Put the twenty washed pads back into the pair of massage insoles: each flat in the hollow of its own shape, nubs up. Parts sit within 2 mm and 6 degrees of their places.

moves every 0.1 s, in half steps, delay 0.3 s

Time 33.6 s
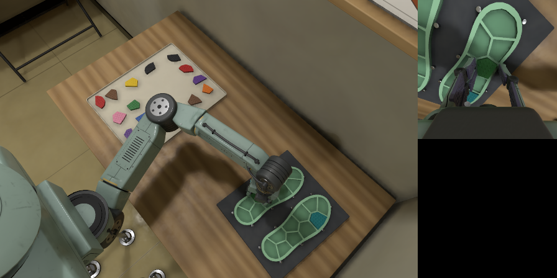C567 R541732300500600500407500536047e467685351

R394488543500500500467e399504543
R374494552e364480542
R367498553e348476532
R361500556e343494523
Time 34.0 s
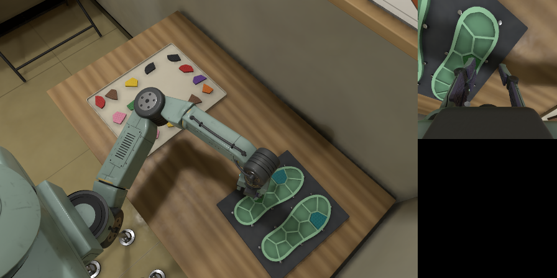C567 R526726306501600500407500536046e453682357

R364502556e346516512
R365502554e335500492
R362500554e326500475
R362498554e326500455
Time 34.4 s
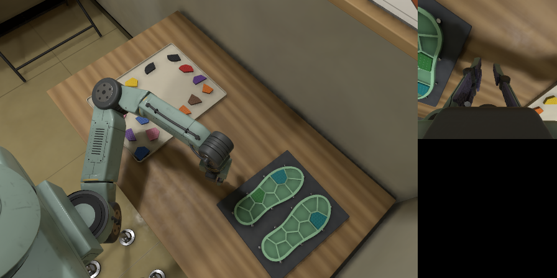C567 R499726317501600500407501536016e421681362

R367500553e334504437
R367502553e332496413
R371506552e348508403
R379510549e371510397
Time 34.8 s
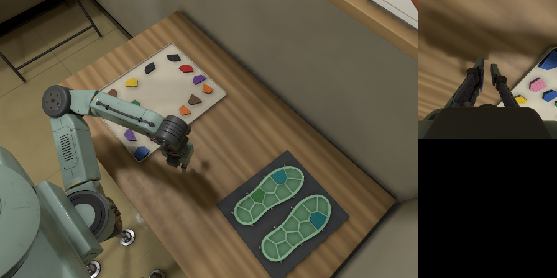C567 R470726328501600500407501536014e384682353

R402516540e404508409
R425522529e437512430
R450522521e459518456
R474514511
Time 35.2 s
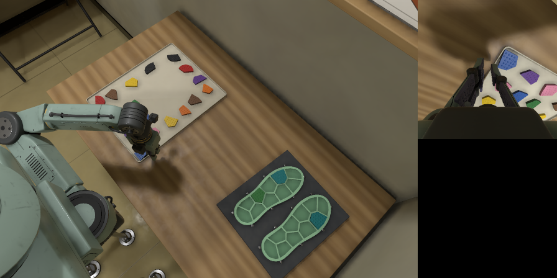C567 R446728338501600500407501536014e357684333

R489506506
hold
hold
hold
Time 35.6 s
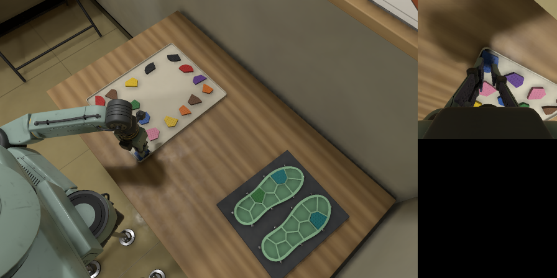C567 R439731341501600500407500536014e351687327

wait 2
R500506500
R499512499
R499516499
R499516499
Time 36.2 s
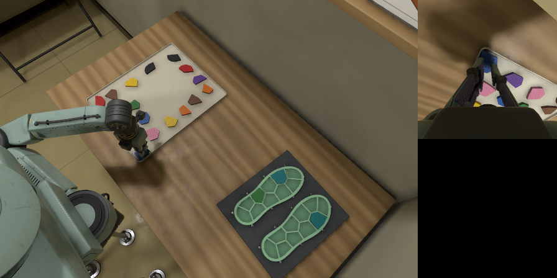C567 R439732341500600500407500536014e351687327

R500512500
hold
hold
R501502501
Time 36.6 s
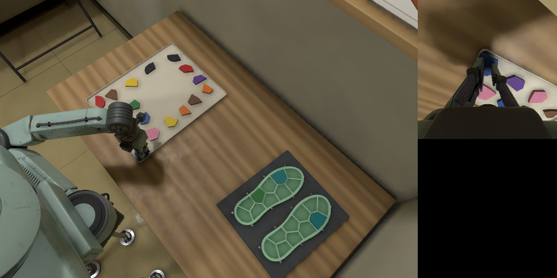C567 R439735341500600500407500536014e350689327

R503502503
R503504509
R506504514
R506504517
R507504518
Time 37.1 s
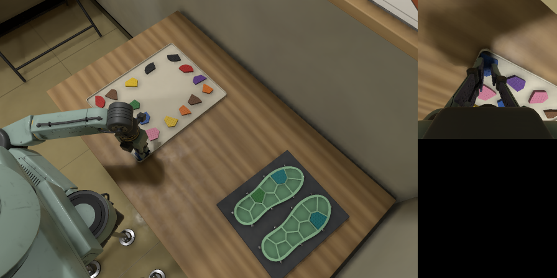C567 R439735341500600500407500536014e351689327

R506502514
R504504510
R503504506
R501504504
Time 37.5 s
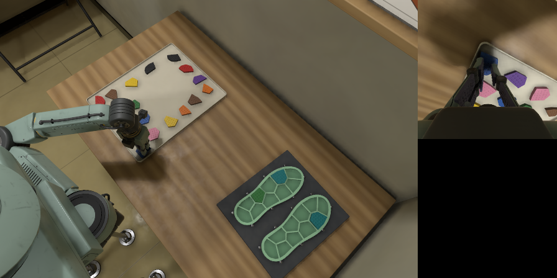C567 R440735344500600500407500536014e352689329

hold
hold
hold
R501498501500500500536
R501492501
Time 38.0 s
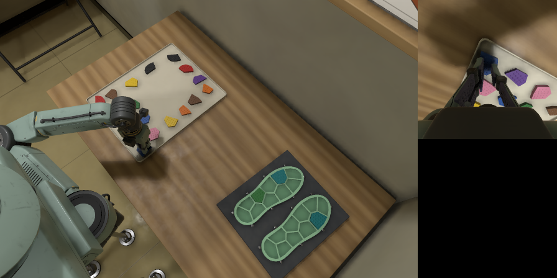C567 R440735345500600500407500536014e353689330

R500484500e500486497
R500478500
R500482500
R500490500
hold
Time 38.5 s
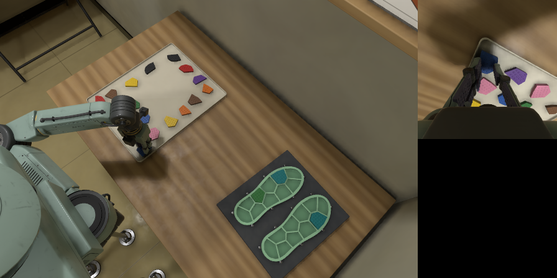C567 R440733345500600500407500536029e353688330

hold
hold
R500500500500496500511
R500500500500486500500
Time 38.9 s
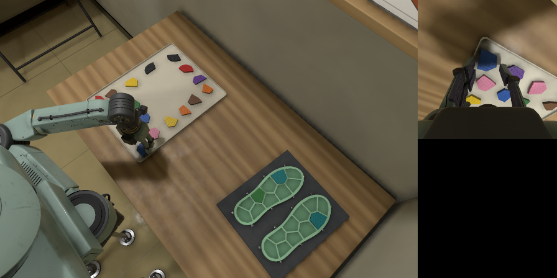C567 R440730345500600500407500536050e353686329

R500500500500468500500
R500500500500450500500e501472490
R500500503500436500500
R500500503500430500500e499464484
R500502500500426500500
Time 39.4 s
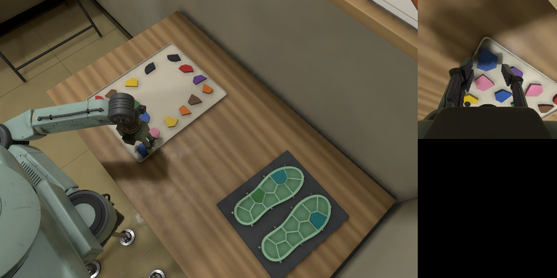C567 R440731345500600500402500520061e353684328

R500502500500426500500e500462483
R501500501500424500500
R500500503500426500500e502460482
R499500501500426500500
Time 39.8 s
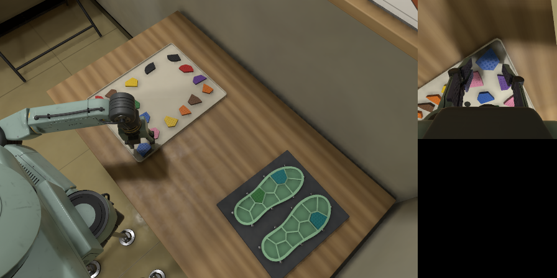C567 R440731346500600500403500477061e353678326

R499500501500428500500e499494496
R501500501501428499500
R501500501501426499500e501508504
R500500500500426500500e499510504
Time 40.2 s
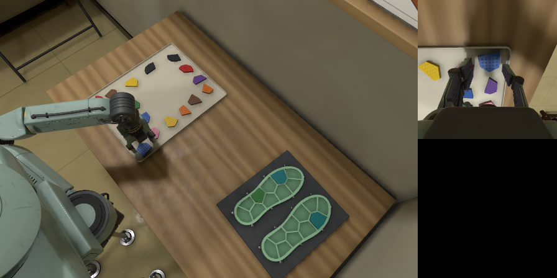C567 R440731346499600500434500425061e353670323

R500500503500424500500
R500500503500426500500e501494499
R501500501500428500500e499502501
R501502501500428500500
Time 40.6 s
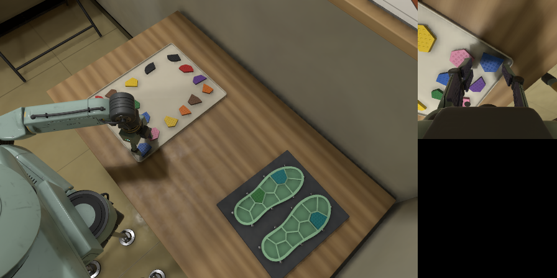C567 R440731346500600500481500402061e353671323

R500502503500426500500e500504503
R499500501500424500500
R500500500500426500500e499508504
R500500500500426500500e499510504
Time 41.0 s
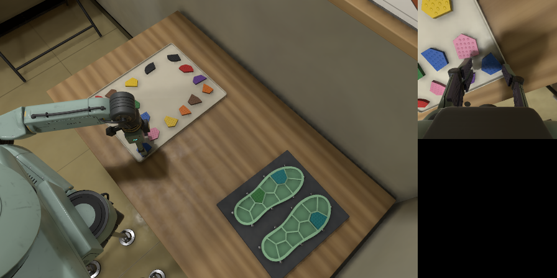C567 R441731347500600500527500404061e354670323

R501500501500426500500
R500500503500428500500e500494497
R500500503500428500500e499504501
R500502503500428500500
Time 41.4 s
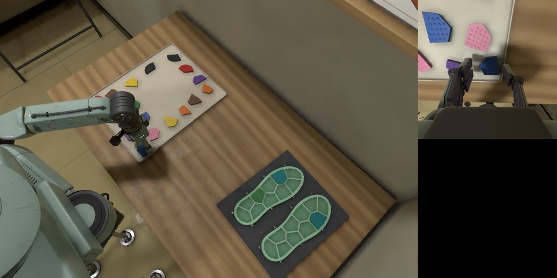C567 R441731347500600500578500437061e353670323

R501502501500434500500e496510504
R500500500500444500500e497514506
R500500500500458500500
R500500500500476500500
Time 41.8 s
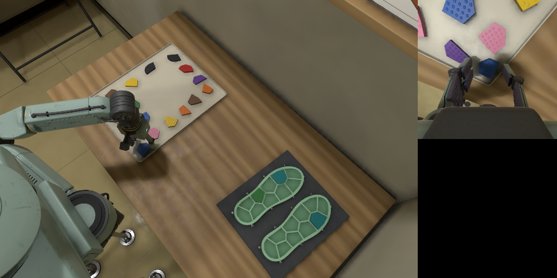C567 R441731347500600500598500478061e354670323

R500500500500488500500
hold
hold
hold
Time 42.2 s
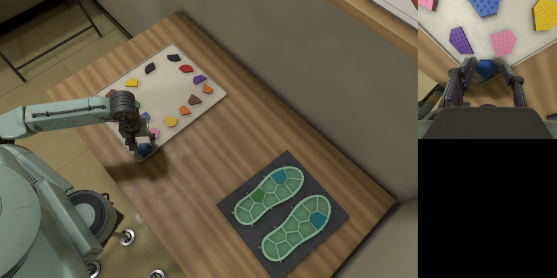C567 R441731347500600500599500511061e353671323

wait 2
R499508496
R499516493500498500500
R499520493
R499520496
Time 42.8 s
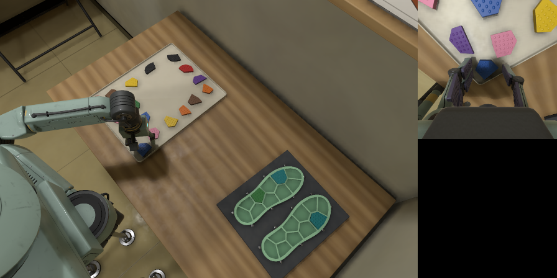C567 R440732347500600500599500512061e353671323

R499514499
R500508500
hold
hold
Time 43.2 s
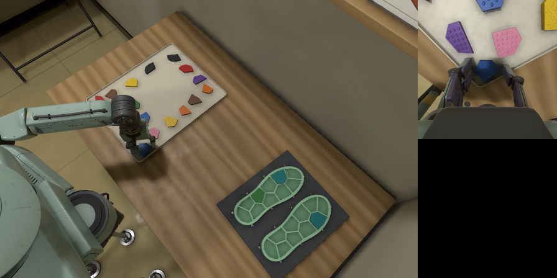C567 R440736346500600500599500512061e353673323

R500500500500500500487
hold
hold
hold
hold
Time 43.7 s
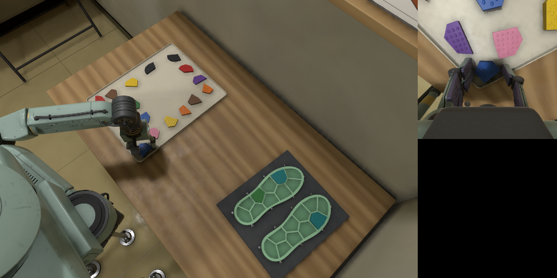C567 R440736346500600500599500512060e353673324

hold
hold
R500500500500500500490
hold
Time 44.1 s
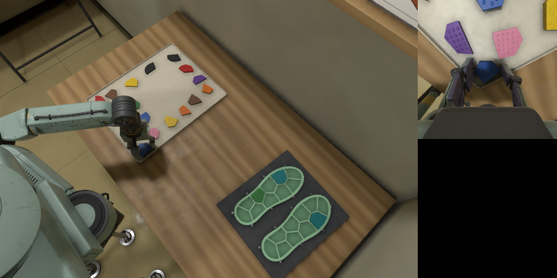C567 R440736346500600500599500512056e353673324

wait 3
R500490500
R501478499
R506462497500506500500
R516454496500514500500
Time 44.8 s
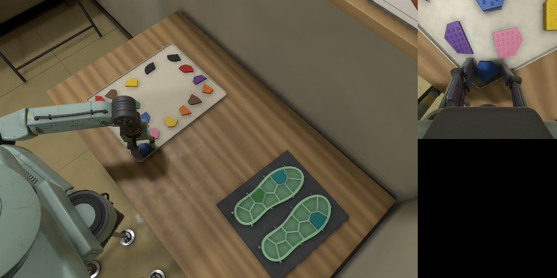C567 R440736346500600500599500512056e353672323

R540460486500534500500e531480528
R562472478500552500500
R579488472500566500500
R586496471500572500500
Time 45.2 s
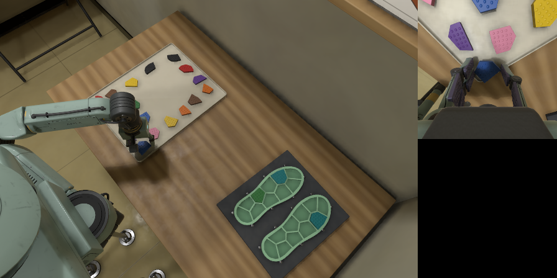C567 R443728345500600500600500506056e356669326

R589500468500574500500e587504577
R589500468499576499500e591506570
R589500468499576499500e596506563
R589500468499576499500
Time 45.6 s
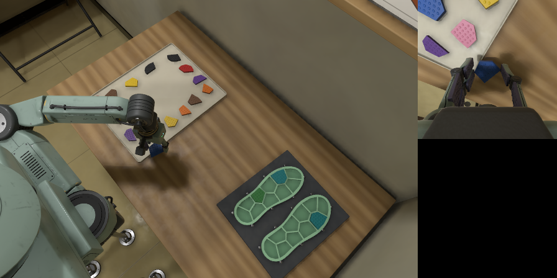C567 R459725339499600500591501458056e372669342

R592500468501576499500
R592502468500576497500
R589502468499574499500e607514535
R588500469500574500500e606510525
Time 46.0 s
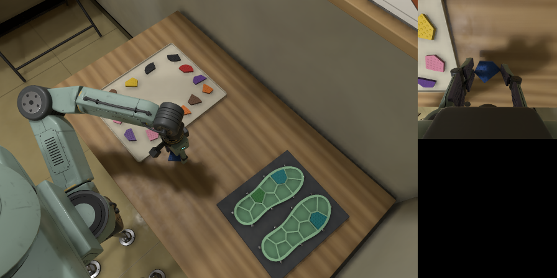C567 R476725334499600500561500421056e388670351

R592498468501576499500e610512518
R592500468500576497500e607518512
R588500469500574497500e600518505
R588500469500576497500e600516496
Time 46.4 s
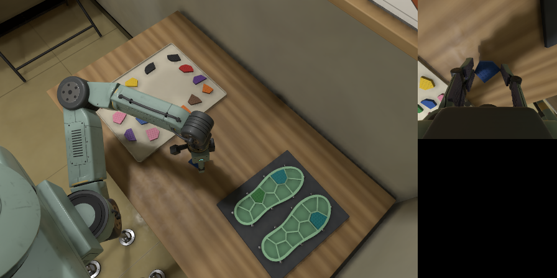C567 R497725326499600500503500400056e418674360

R588500469500574500500e596516492
R588500469500576500500e598516485
R589500468501576499500e595516479
R588500469500574497500e588516475
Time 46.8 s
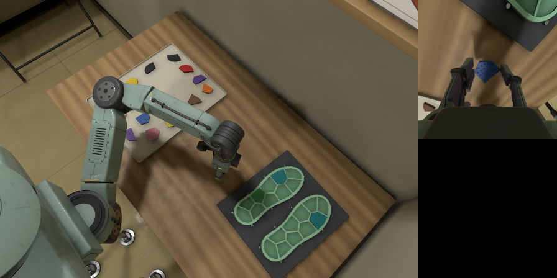C567 R514725320500600500456500410056e434677360

R584500471500570497500e582516472
R579502475500566497500e572512471
R569506476500558497500
R555510482501546499500
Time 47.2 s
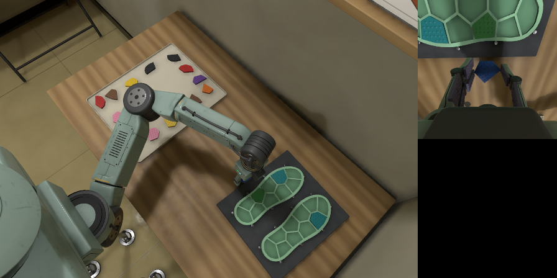C567 R535725313499600500412499452056e459681354

R540514489501534499500
R527516493500524497500
R516512496499514499500
R507506499
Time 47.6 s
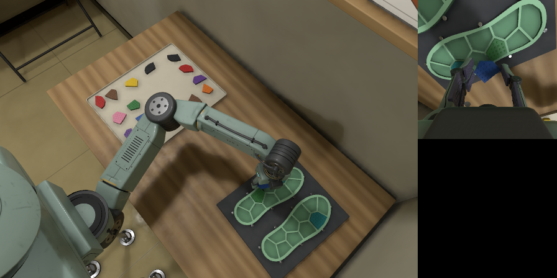C567 R548727308499600500401499489056e471683349

hold
R500502500501500499500
hold
R500500500500500500500
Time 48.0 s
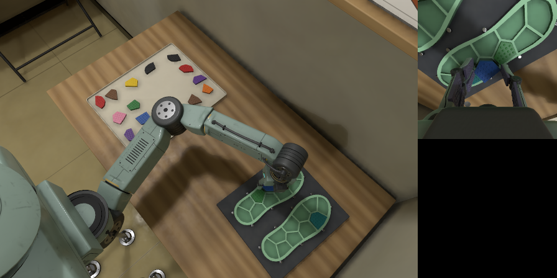C567 R551729307500600500400500498056e472685348

hold
hold
R500504500
R500508500
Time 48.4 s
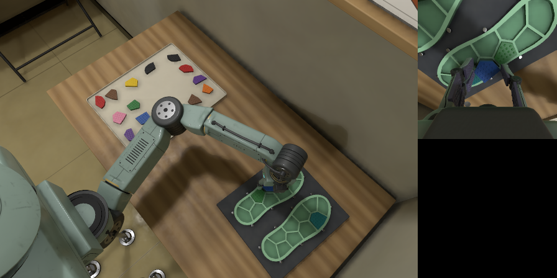C567 R551729307500600500400500498056e472685348

R500510500
R501510501
R501508501
R500508500
